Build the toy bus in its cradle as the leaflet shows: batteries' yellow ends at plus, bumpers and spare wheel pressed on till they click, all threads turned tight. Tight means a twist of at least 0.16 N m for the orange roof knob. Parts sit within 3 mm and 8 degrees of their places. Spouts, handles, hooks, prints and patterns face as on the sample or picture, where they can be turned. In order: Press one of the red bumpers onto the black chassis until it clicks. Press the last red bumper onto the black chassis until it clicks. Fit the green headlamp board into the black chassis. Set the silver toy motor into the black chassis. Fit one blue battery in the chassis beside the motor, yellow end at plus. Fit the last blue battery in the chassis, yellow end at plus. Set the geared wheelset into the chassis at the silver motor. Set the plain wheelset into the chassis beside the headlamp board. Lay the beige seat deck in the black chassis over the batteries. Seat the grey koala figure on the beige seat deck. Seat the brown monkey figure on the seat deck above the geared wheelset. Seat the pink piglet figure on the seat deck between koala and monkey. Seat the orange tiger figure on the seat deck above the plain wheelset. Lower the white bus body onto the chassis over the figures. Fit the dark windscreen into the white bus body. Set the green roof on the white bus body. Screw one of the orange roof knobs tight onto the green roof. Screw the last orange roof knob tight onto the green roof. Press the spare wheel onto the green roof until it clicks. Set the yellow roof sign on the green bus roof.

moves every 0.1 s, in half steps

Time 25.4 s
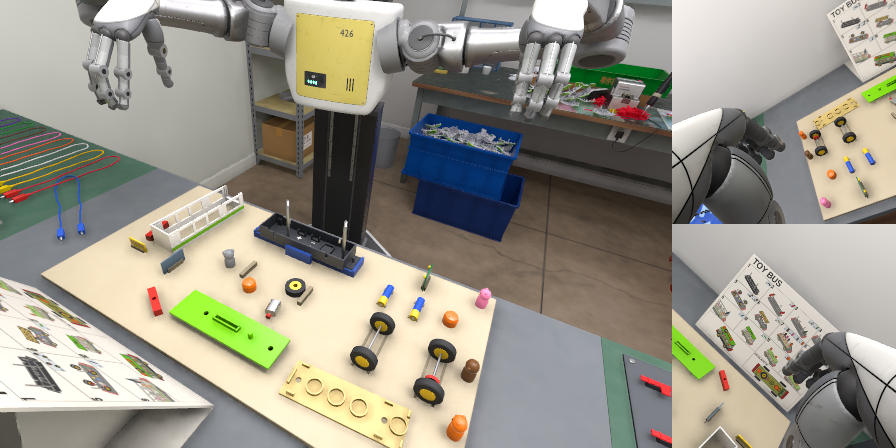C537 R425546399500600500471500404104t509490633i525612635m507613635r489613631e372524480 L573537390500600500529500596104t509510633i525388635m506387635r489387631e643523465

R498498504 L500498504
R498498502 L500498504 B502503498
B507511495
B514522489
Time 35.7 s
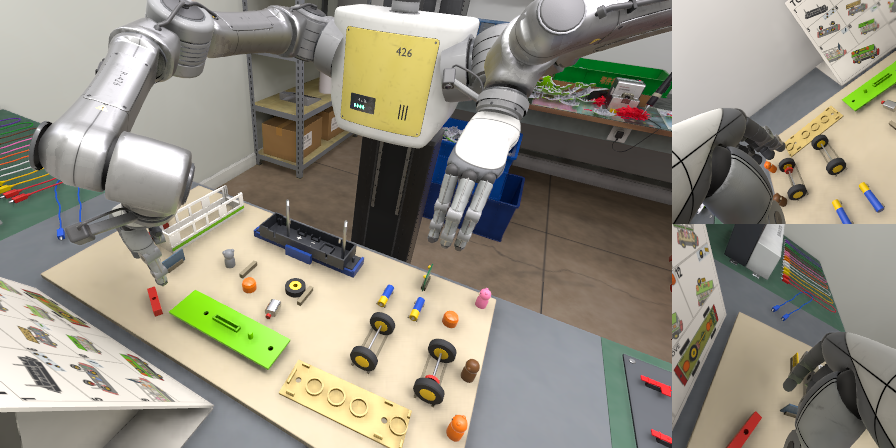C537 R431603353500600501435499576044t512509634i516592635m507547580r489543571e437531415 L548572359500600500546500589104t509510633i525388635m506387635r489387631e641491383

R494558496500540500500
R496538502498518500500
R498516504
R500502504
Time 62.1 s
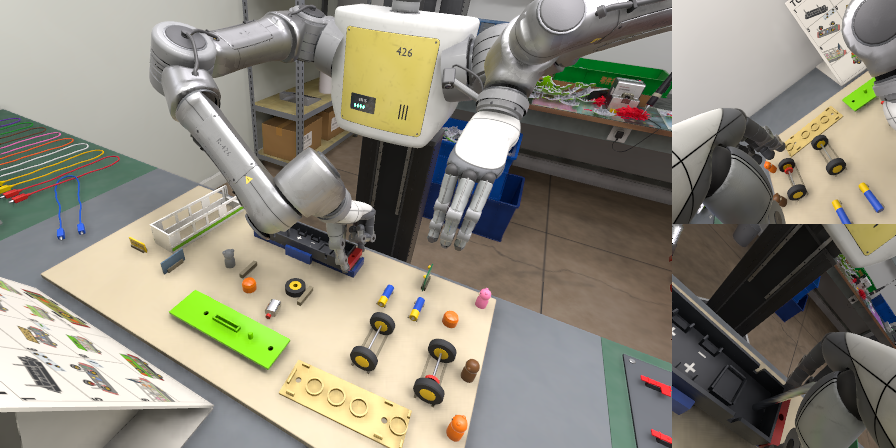C537 R516614381519597488552500585035t513515634i516583635m507548568r489547560e435538416 L548572359500600501546500589104t509510633i525388635m506387635r489387631e641491382

Rt500505500i501495500
Rt500499500i500501500
hold
Rt500499500
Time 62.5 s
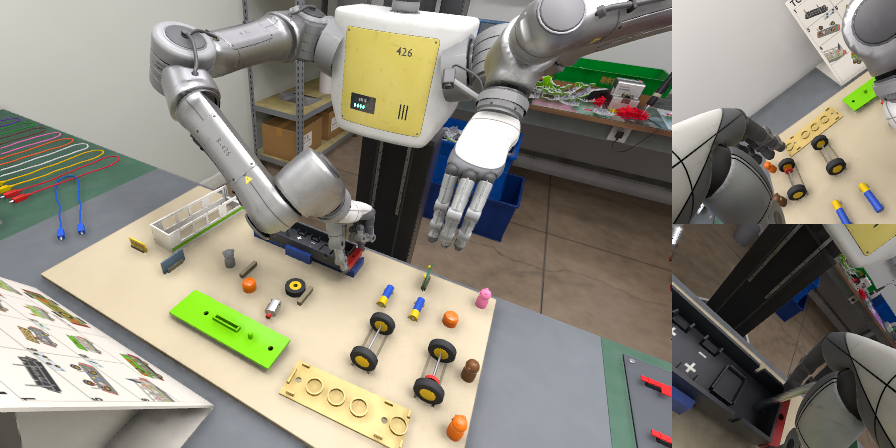C537 R515614381519597488552500585037t512513634i516585636m507548568r489547560e435538416 L548572359500600501546500589104t509510633i525388635m506387635r489387631e641491382

Rt500499500i500500499
Rt500497500i500502500
Rt499495500i500507500m500499504r500499503
Rt500497500m500499506r500497506
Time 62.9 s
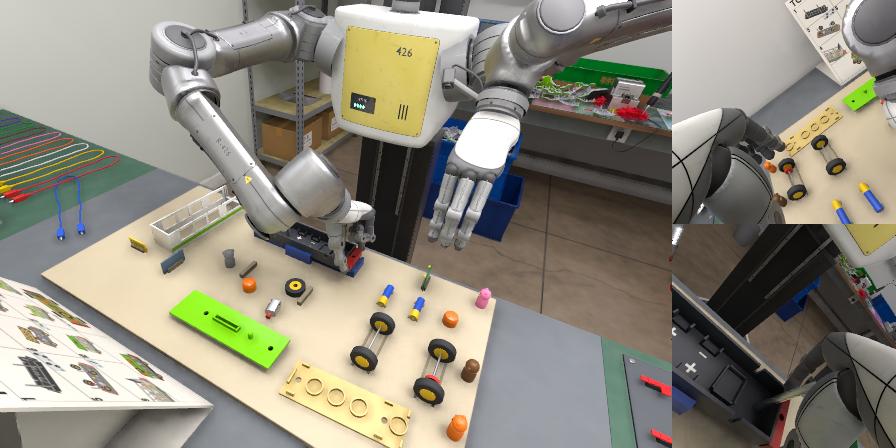C537 R515614381519597488552500585042t512510634i516588635m507548569r489547561e435538416 L548572359500600501546500589104t509510633i525388635m506387635r489387631e641491382

Rt500499500i500504500m500500506r500497507
Rt500501500m500500507r500498507
Rm500500506
Ri500499500r500500503
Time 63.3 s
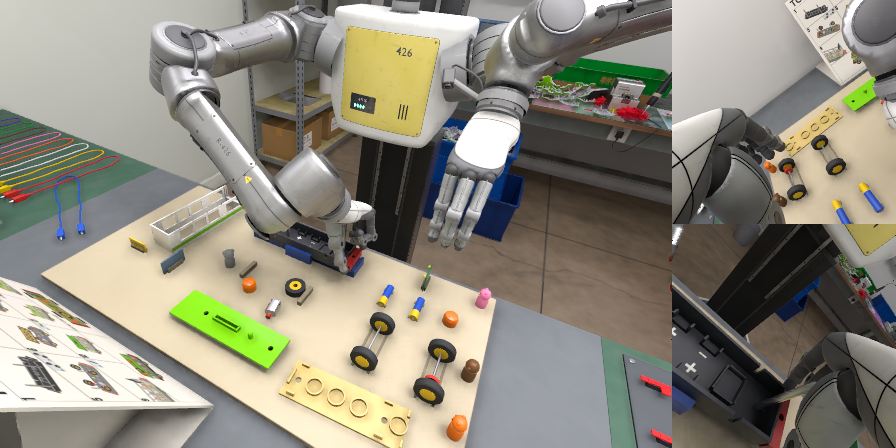C537 R515614381519597488552500585044t512510634i516592635m507547578r489543570e435538416 L548572359500600501546500589104t509510633i525388635m506387635r489387631e641491382

Rm500500502
R500496504m500500501r500500501
R500486504
R498476502m500500501
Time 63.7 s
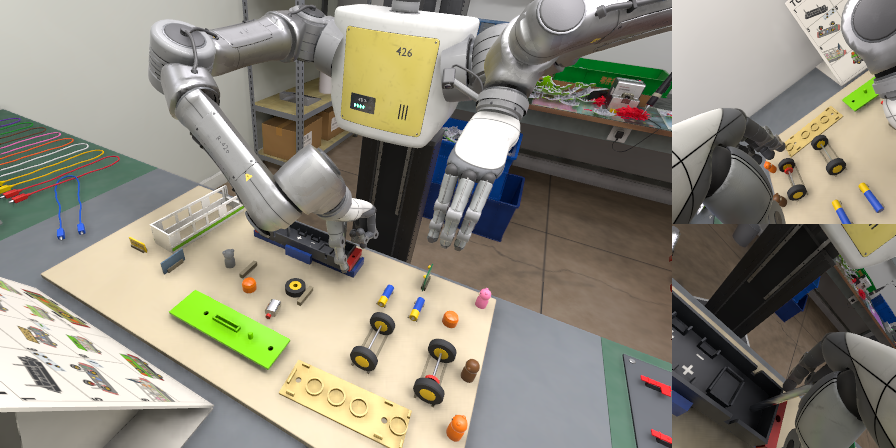C537 R515612381519597488552500585043t512510634i516591635m507547580r489543571e435538416 L548572359500600501546500589104t509510633i525388635m506387635r489387631e641491382

R498474502
R500474502
R500484502
hold
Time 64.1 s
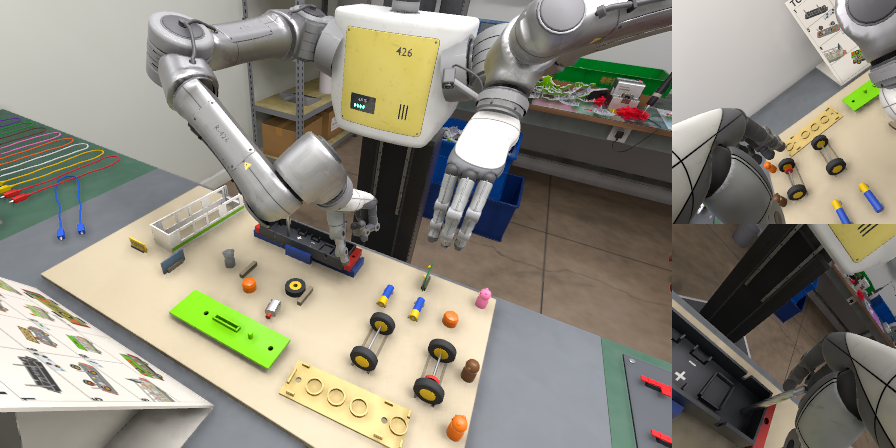C537 R516608381519597488552500585043t512510634i516591635m507547580r489543571e435535417 L548572359500600501546500589104t509510633i525388635m506387635r489387631e641491382

hold
R500496504502500504500t500501500i500496500
R502494504504500506500t501503500i500495500
R502494502504498508500i500495500
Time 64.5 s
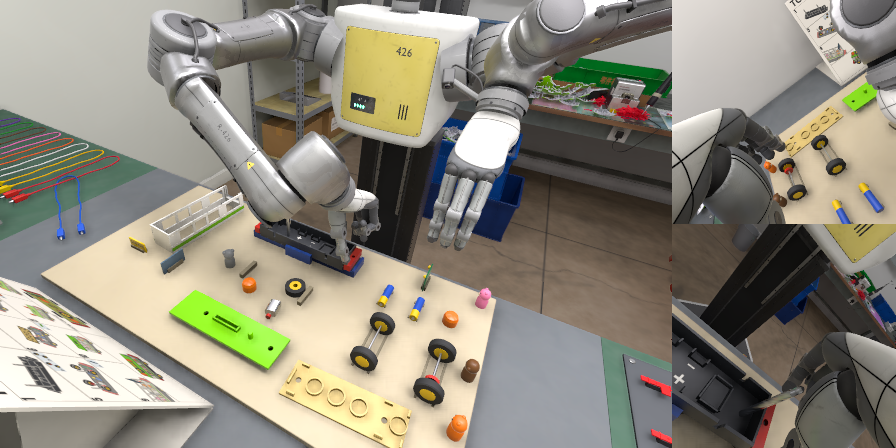C537 R516608382516598490552500586040t512511634i516587635m507547580r489543571e436534416 L548572359500600501546500589104t509510633i525388635m506387635r489387631e641491382

R502494502504498508500i500495500
R502494502504498508500t501502500i500495500
R502494502504498506500t501502500i500495500
R502494502504498506500t501503500i500495500
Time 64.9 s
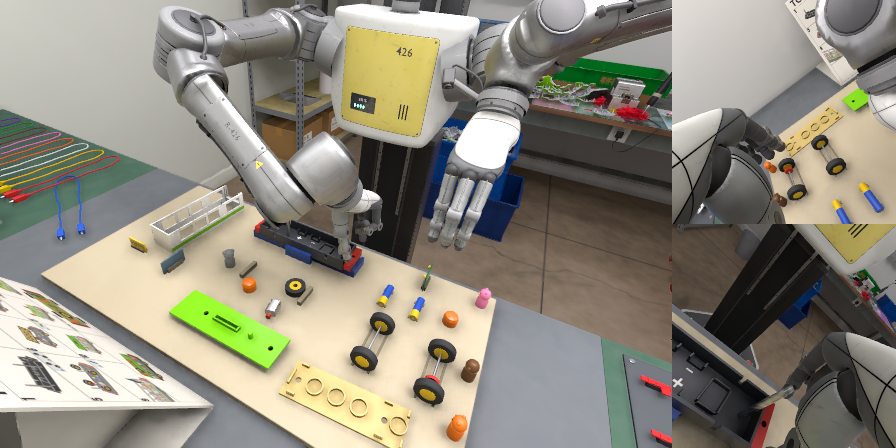C537 R516607381512599494550499586034t513514634i516581635m507547580r489543571e440532414 L548572359500600501546500589104t509510633i525388635m506387635r489387631e641491382

R502494502502498508500i500495500
R504496502502498508500t501503500i500495500
R502498504502498506500t501503500i500495500
R502500504502498506500t501504500i500495500
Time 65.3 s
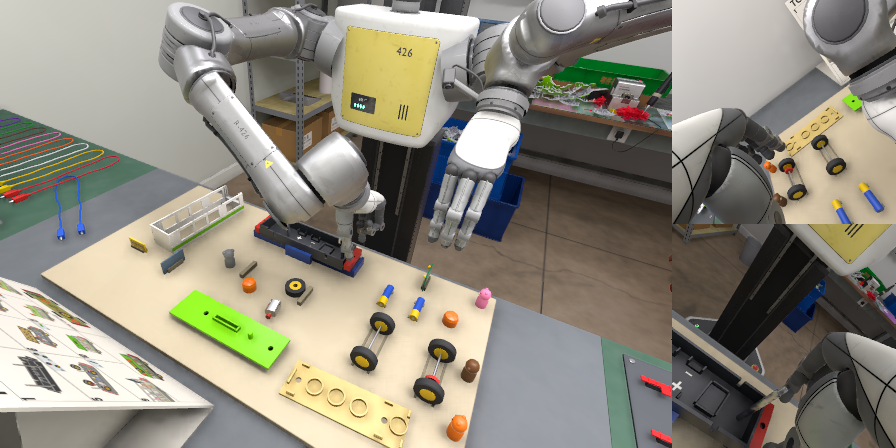C537 R517607382506600496549500587028t513517634i517575636m507547580r489543571e443531412 L548572359500600501546500589104t509510633i525388635m506387635r489387631e641491382

R500502502502498504500t501504500i500495500
R500502502502500504500t501504500i500495500
R500502502502500504500t501504500i500495500
R502502502502498504500t501504500i500495500
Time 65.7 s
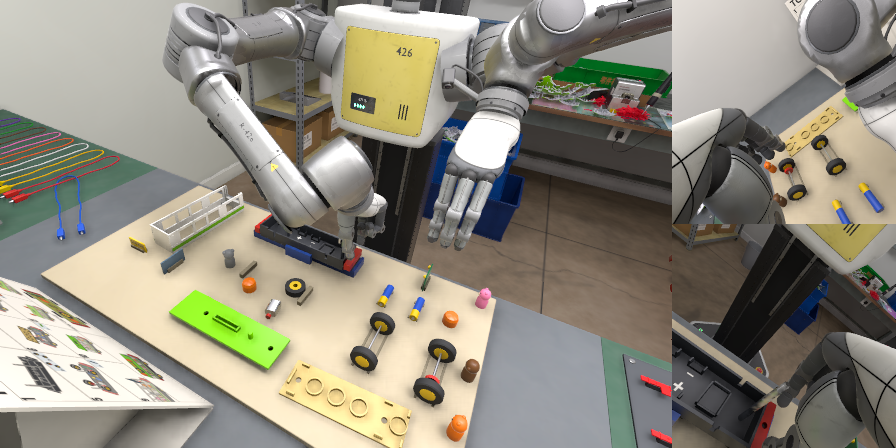C537 R517607381503600498548500587020t514522634i517569636m507547580r489543571e446531411 L548572359500600501546500589104t509510633i525388635m506387635r489387631e641491382

R502502502502498504500t501504500i500495500
R502502504502500506500t500504500i500494500
R500502504t501504500i501494500
R500506502500498502500t501504501i501494500
